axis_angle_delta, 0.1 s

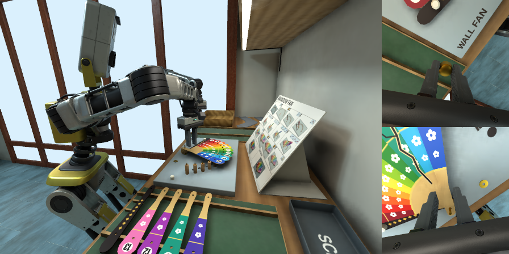R 431 -60 911, 0 -1 -100, -76 -65 1, 24. L 482 198 938, 0 0 -100, -100 6 0, 20. Base. Camera 389 -778 1186, 6 96 -27, 100 -7 -4

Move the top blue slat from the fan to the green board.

right position: 0.1 0.2 -0.6; rotation: 0.99 -0.02 -0.13 0.2
left position: 0.0 0.0 0.0; gripper: 0.0
base: 0.0 0.0 0.0
